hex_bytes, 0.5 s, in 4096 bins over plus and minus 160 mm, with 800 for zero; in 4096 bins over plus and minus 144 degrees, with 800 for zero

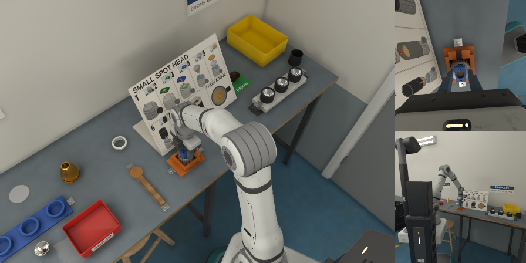R -35 1053 632, -1 100 1, 65 1 -76, 36. Base. Camera 1120, 1 83 56, 100 -1 0

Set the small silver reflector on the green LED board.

7637FF66D8028027EF745800800800
